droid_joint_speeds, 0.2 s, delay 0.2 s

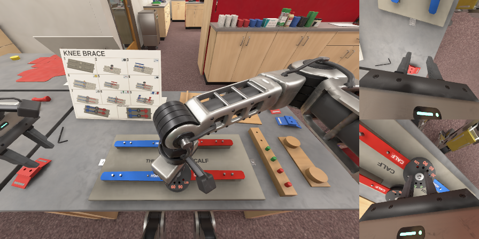R joints 88 12 -94 126 -95 87 -118, 246 7 71, 0 0 -100, -79 62 0, 26. L joints 117 97 -102 137 -81 102 -48, 260 350 151, 0 0 -100, -100 -1 0, 40. Torso joints 334. Base. Head 0 47. Camera 120 0 427, 68 0 -73, 0 -100 0

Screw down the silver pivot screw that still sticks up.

[0.01, -0.01, -0.01, -0.01, -0.01, 0.00, -0.22, 1.00, 0.00, 0.00, 0.00, 0.00, 0.00, 0.00, 0.00, 0.63, 0.000, 0.000, 0.000, 0.00, 0.00, 0.00]
